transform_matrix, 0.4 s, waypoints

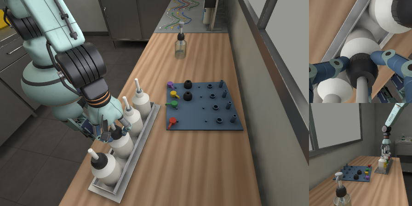R 418 -285 146, -1 0 -100, -100 2 1, 36, tips 0 -25 146, 28 8 146, -15 19 145. Base. Camera 642 -504 556, -23 64 -73, 97 23 -10
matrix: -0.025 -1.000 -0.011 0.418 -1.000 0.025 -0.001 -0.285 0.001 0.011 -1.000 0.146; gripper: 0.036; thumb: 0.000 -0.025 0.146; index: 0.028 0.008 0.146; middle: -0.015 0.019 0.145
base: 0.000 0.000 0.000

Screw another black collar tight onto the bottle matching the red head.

matrix: -0.076 -0.997 -0.003 0.419 -0.997 0.076 0.003 -0.289 -0.003 0.003 -1.000 0.148; gripper: 0.021; thumb: 0.000 -0.001 0.134; index: -0.011 -0.001 0.125; middle: 0.004 -0.010 0.126
